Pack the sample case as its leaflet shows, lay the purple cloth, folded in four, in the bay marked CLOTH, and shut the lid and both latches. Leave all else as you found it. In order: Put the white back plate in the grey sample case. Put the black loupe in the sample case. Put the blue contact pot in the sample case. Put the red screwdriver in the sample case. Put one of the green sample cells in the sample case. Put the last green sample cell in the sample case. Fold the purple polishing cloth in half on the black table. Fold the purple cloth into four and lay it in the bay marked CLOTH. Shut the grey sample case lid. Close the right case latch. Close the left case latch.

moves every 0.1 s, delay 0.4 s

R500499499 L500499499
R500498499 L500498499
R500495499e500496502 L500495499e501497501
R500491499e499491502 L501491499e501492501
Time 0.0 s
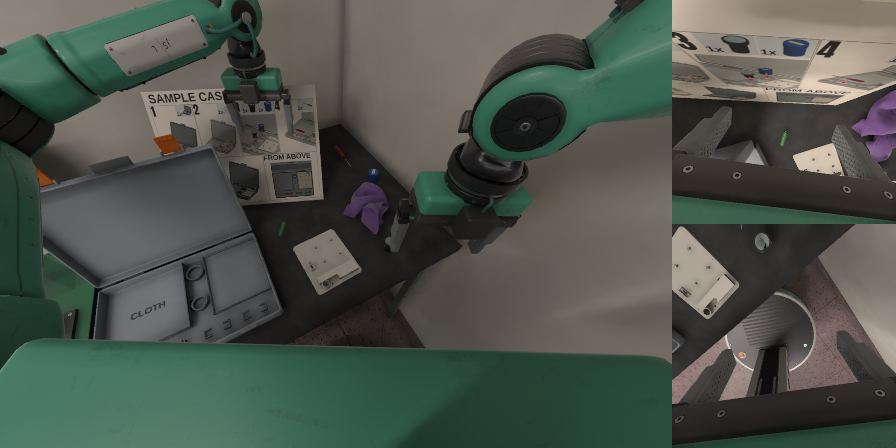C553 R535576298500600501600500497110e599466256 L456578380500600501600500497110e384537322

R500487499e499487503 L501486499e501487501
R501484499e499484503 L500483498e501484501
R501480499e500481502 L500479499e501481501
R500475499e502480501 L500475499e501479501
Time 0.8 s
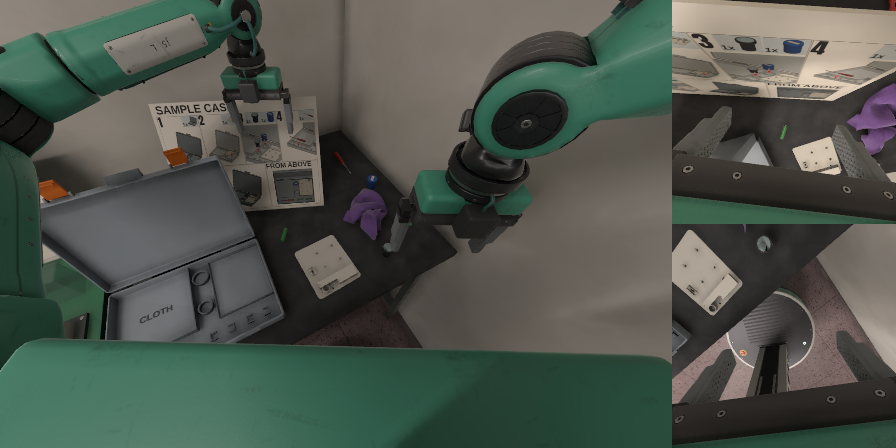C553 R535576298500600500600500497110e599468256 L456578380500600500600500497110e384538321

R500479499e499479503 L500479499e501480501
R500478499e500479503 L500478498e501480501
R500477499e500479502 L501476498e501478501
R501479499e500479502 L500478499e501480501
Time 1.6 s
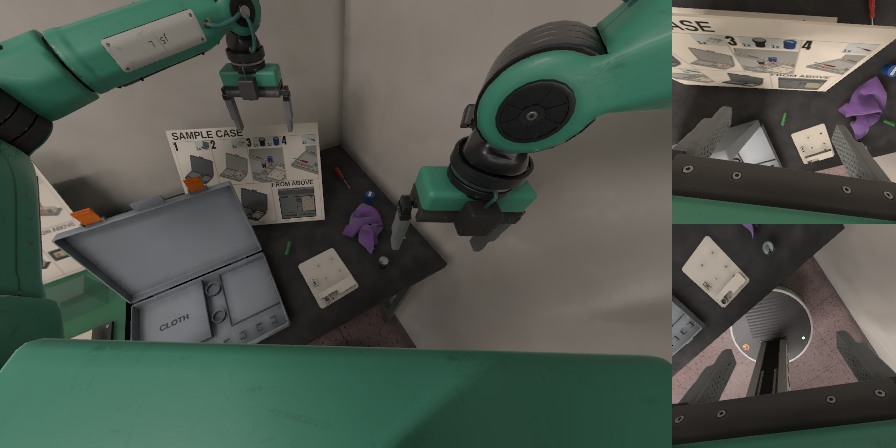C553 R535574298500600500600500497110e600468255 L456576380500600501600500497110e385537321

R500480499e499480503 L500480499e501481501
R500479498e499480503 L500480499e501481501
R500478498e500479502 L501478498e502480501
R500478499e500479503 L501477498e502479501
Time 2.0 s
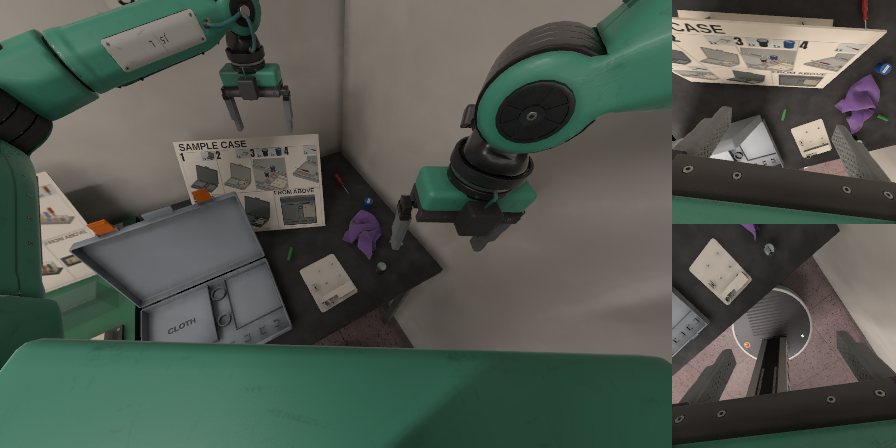C553 R535574298500600501600500497110e600468255 L456577380500600501600500497110e385537321

R500478499e500480502 L500477498e502479501
R501478499e500480502 L500478499e501480501
R500478499e500479502 L500478499e502480501
R500479499e499479504 L500479499e502480501
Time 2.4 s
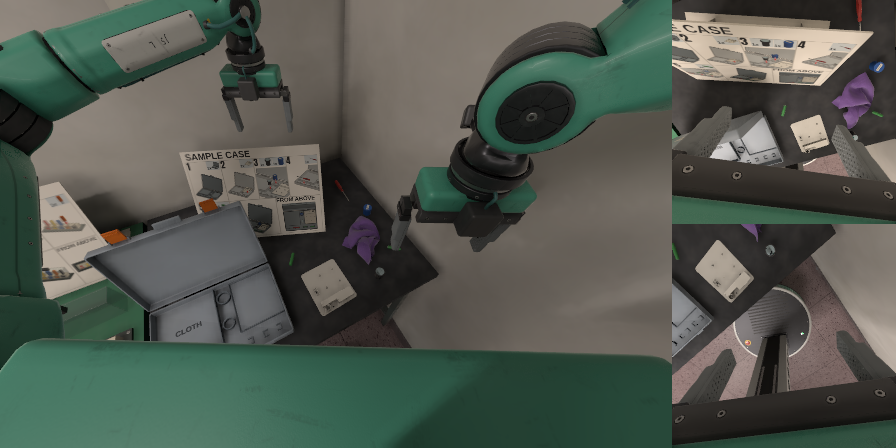C553 R535574297500600500600500497110e600468255 L456577380500600500600500497110e385538321

R500480499e499479504 L500479499e502480501
R501480498e499479503 L500479499e501481501
R500478498e499479502 L501478499e502479501
R500478499e500479502 L501478498e502479501
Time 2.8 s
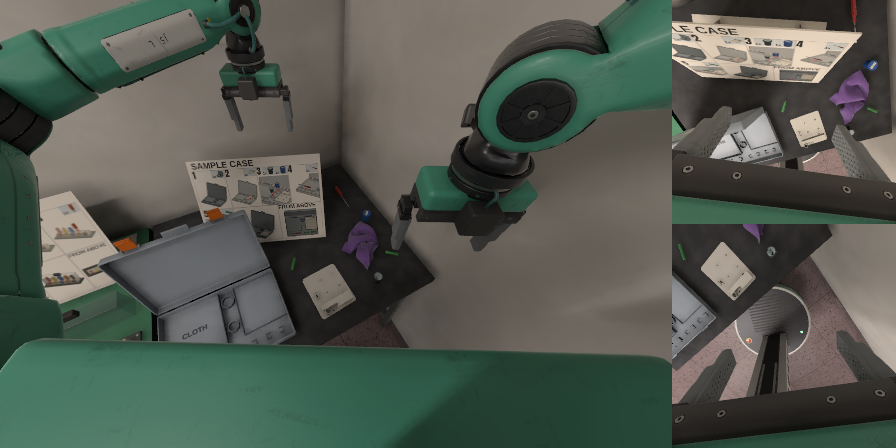C553 R535574298500600501600500497110e600468255 L456576380500600500600500497110e385537321

R500479499e500480503 L500478498e502480501
R501479499e500480503 L500478499e501481501
R500479499e499479503 L500479499e501481501
R500480499e499479504 L500480499e501480501
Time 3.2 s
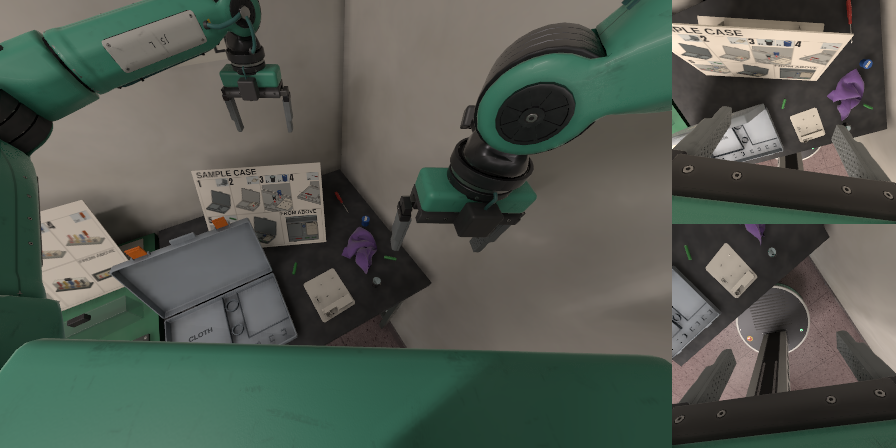C553 R535574297500600500600500497110e600468255 L456577380500600500600500497110e385537321

R500483498e497479505 L500482498e501481501
R501486498e497481506 L500485498e501484501
R501490498e498487505 L501490499e501490502
R500494499e499495503 L501495499
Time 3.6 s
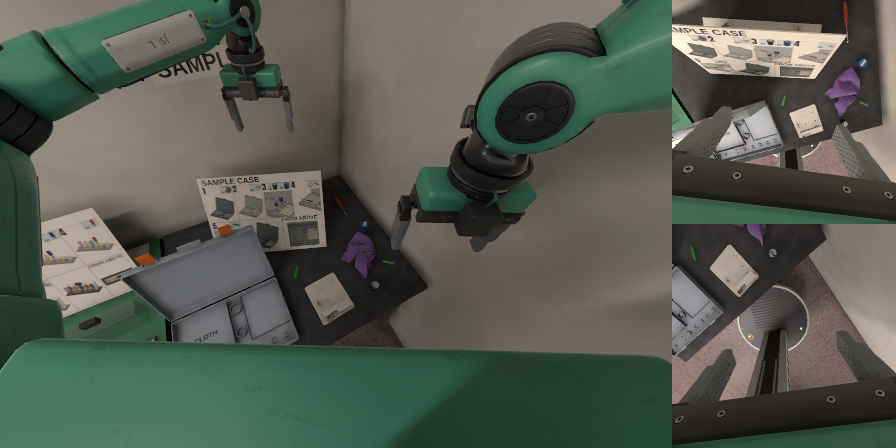C553 R535575298500600501600500497110e600468255 L456577380500600501600500497110e385538321

hold
hold
hold
hold
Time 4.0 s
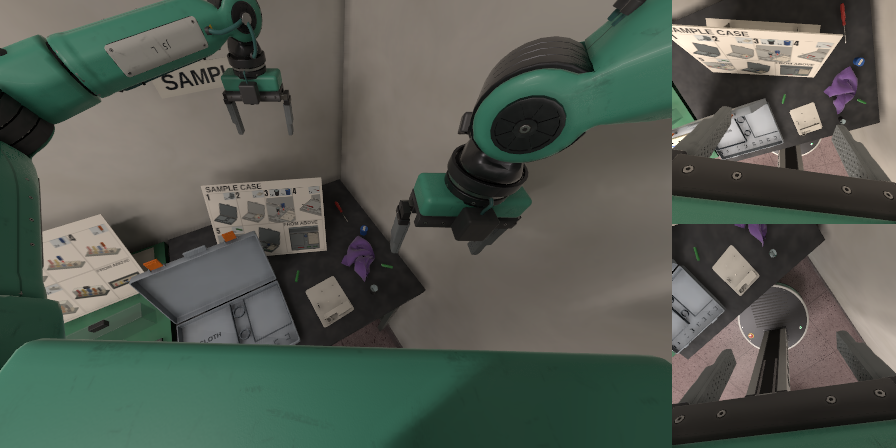C553 R535577297500600501600500497110e599467256 L456579380500600501600500497110e384538321

R496508501501499498500e490500516 L496499488497498495500
R491518505503498495500e477500531 L492500476493495489500
R484530510504498491500e461502548 L486502464489492482500
R478537513506497489460e448506557 L483503458486489478500
R475543515507497488460e437513563 L483504456485487476500
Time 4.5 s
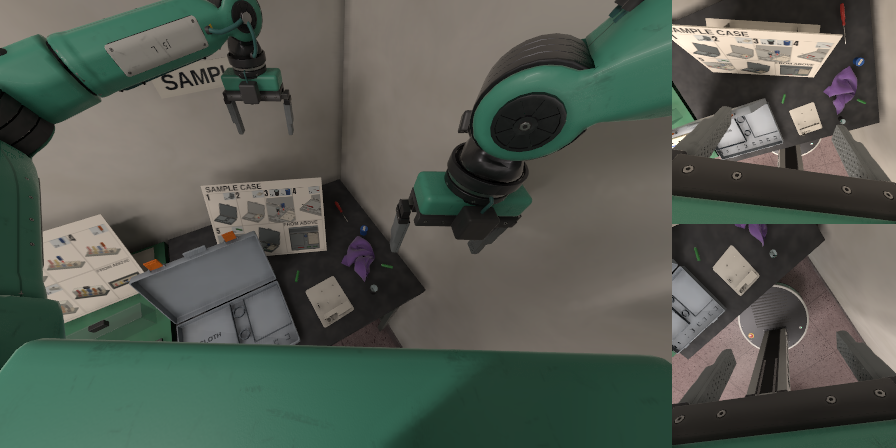C553 R535576298500600500600500497110e599466256 L456578380500600500600500497110e384537321

R474546516508497488460e432522562 L487505458485485476460
R476548516508497488460e428531559 L491506461485484476460
R476548517508497488500e423534547 L494508465485482476460
R477546517508497488500e429541541 L497510471485481477460
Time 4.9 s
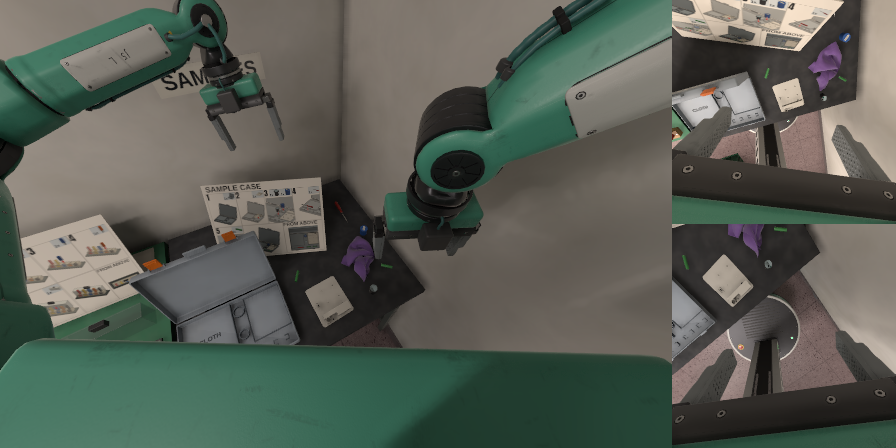C553 R530588302511599506599489500098e583467273 L451580367523597488597478509110e370544312

R476547517509498487500e441554544 L498513475485481478473
R476546518509498488500e453564545 L501515481485480480500
R476547518510499489500e460571542 L504518487485479481500
R476546518510499489500e465575536 L507521493484479481500
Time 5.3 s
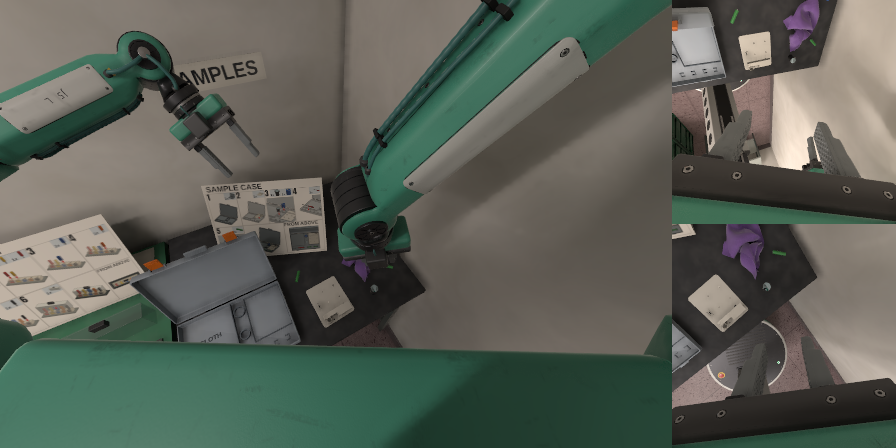C553 R519608309528594517596471502036e554478296 L447583351558579479579452537057e354555294

R476546518510499489500e469579529 L509524497484479482500
R478542517509499489500e478577523 L509522501487482486500
R480538514508500491500e487573518 L509519503490486490500
R486529511507500493500e492559511 L507510503494493494500
